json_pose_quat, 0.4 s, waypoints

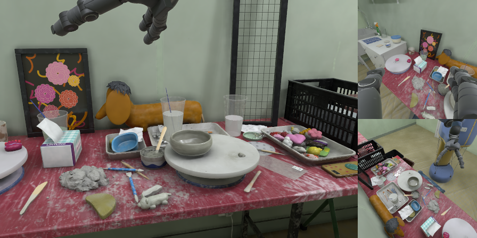R 723 -443 413, 84 -27 -48, -32 -95 -4, 152, tips 0 -92 177, 15 90 178, -15 90 178. Camera 378 -16 409, 41 -86 -31, -90 -43 0
{"arm": {"position": [0.723, -0.443, 0.413], "rotation": [0.068, 0.846, -0.150, 0.508], "gripper": 0.152, "thumb": [0.000, -0.092, 0.177], "index": [0.015, 0.090, 0.178], "middle": [-0.015, 0.090, 0.178]}}

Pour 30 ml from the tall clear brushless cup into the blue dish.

{"arm": {"position": [0.722, -0.443, 0.379], "rotation": [0.068, 0.845, -0.150, 0.509]}}
